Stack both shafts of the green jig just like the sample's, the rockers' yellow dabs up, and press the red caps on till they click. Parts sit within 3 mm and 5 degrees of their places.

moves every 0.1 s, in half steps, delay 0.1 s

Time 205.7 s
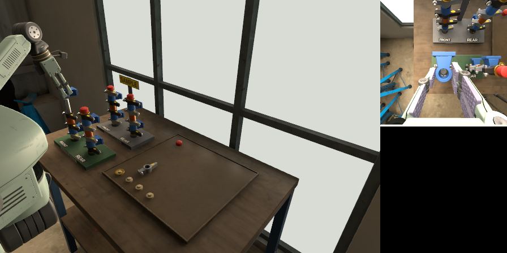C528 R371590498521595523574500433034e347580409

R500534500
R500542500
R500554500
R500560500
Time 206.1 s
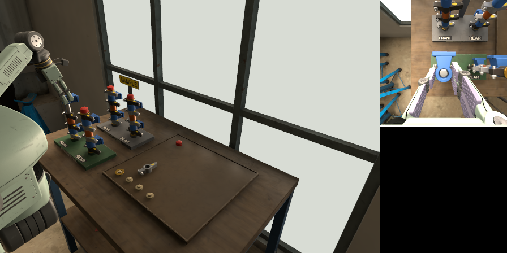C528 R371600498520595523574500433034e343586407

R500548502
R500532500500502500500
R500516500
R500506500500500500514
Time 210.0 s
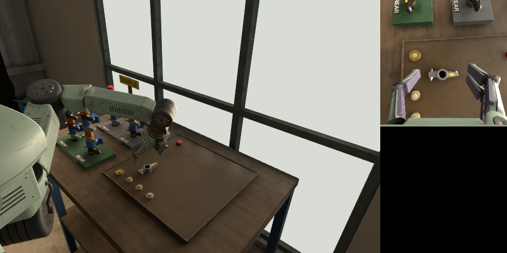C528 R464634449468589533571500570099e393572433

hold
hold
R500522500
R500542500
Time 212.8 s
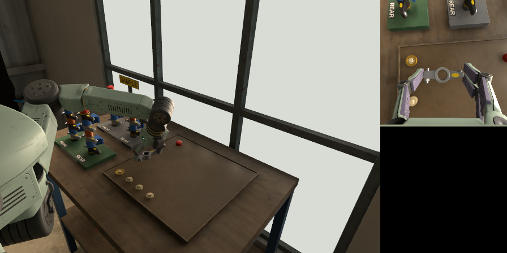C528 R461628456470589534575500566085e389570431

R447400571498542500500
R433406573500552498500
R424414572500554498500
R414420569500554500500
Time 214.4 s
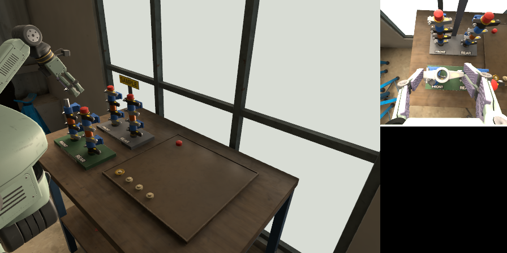C528 R376587498530589534575500434085e341586406

R466506504500504500500e498498496
R486504502
hold
hold
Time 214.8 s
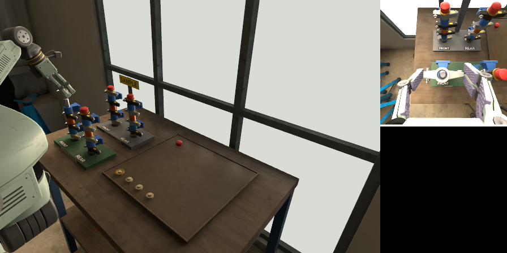C528 R371588498531589534574500433085e341586405

hold
hold
R502508500500498502500
R502516500500496502500
R500524500
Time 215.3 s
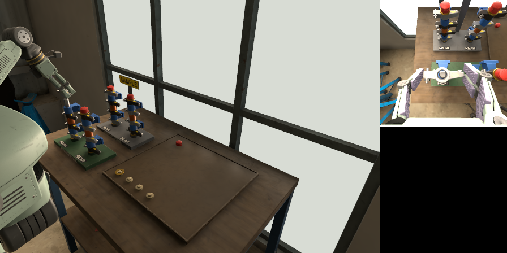C528 R372590498529589534575501434085e340587404

R500528500
R500534500
R500540500
R500538498
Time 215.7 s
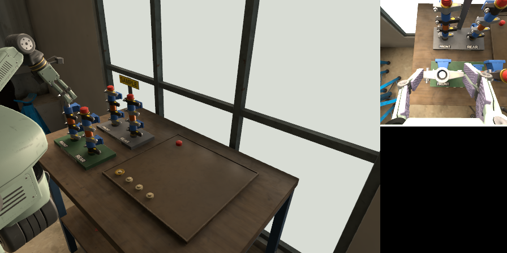C528 R372595498529589534575501434085e339590403

R500530498500500498500
R500516500
R500504500500500500514
hold
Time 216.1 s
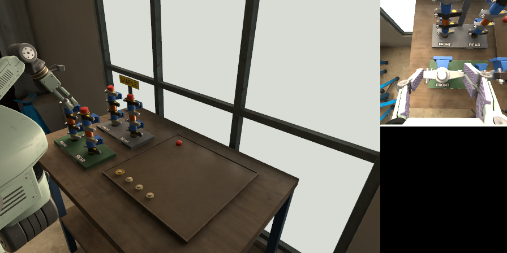C528 R372602498530589534575500434085e337595402

hold
hold
hold
hold
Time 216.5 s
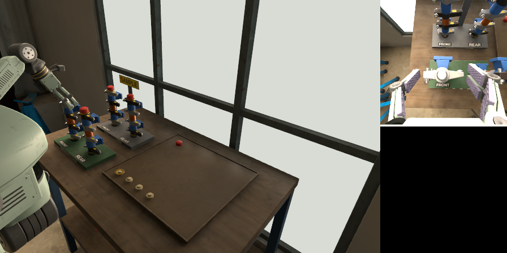C528 R372602498530589534575500434099e337595402

R500494498
R499486494
R497474474
R496468452
R498472422498502500500
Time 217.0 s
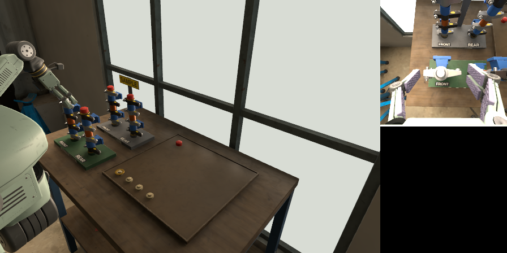C528 R371598495529589535576500434100e335593399

R507480396496504502500e465486430
R519498381493508507500e463482412
R535514377487512510460e472464409
R551532379483514512460e480470424
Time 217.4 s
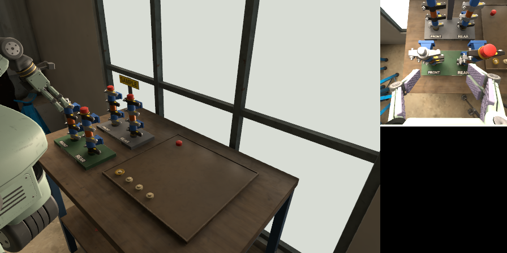C528 R373595476528590532574501433099e329591387

R563542389483514512460e488488449
R576552400483514512460
R584558415484514514460
R596564429484516514467
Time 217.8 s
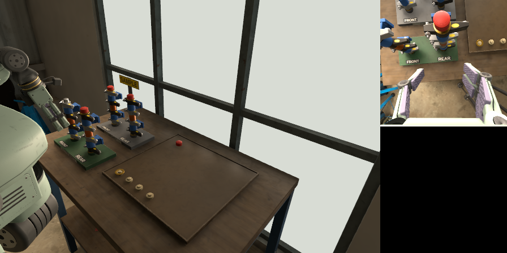C528 R385603452521595521567501426080e326587374

R604568443484516514500
R606568462486514514500
R612570476486514516500
R616570491488514516500
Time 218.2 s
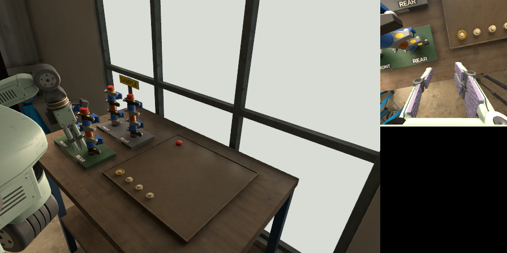C528 R409619439510599508558500419048e333581388

R612564506490514515500
R597554520493510511500
R582542530497506504500
R554526525498502500500
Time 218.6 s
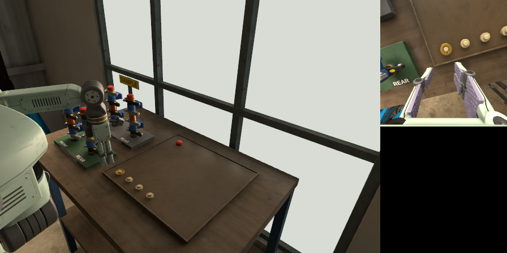C528 R431632440500600500551501414048e349576409

R530514516e522518533
R511506509e506520517
R504502503
hold
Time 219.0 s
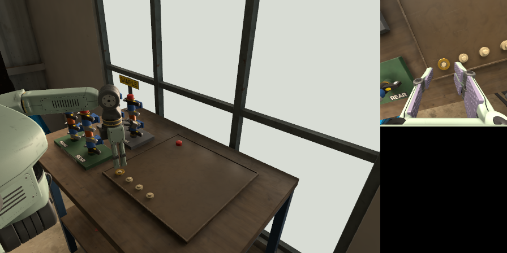C528 R437635443500600500551500414048e352578414

hold
hold
R500522500
R500542500
R500550500500502500500
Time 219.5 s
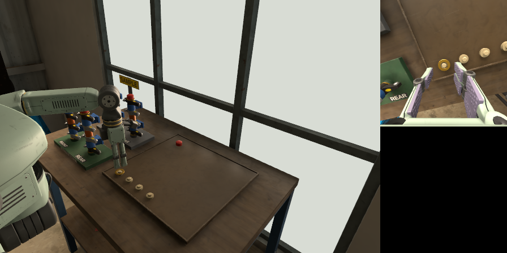C528 R437638443500600500551500414047e352580414

R498544500
R500532500
R500522500
R500512500
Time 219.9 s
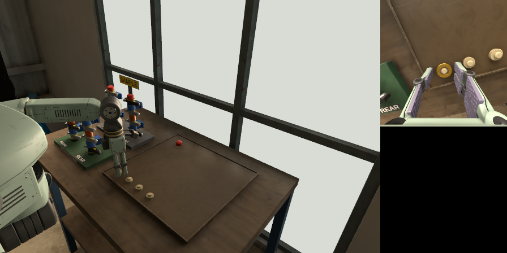C528 R437646443500600500550500413048e351583415

hold
hold
R500500500500500500484
hold
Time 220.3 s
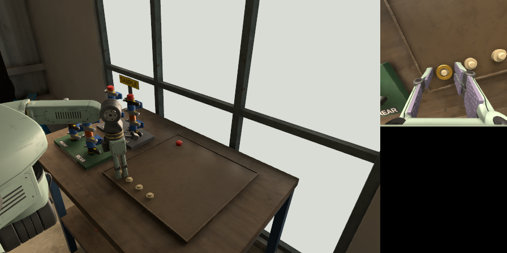C528 R437647443500600500550500413047e351584415

hold
hold
hold
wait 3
R500492500
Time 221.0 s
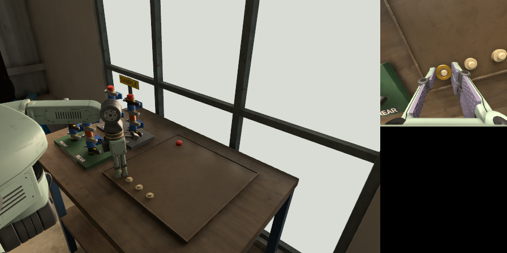C528 R437647443500600500550500413034e351584415

R500482500
R500462502
R501442504500498500500
R499416508500492500500
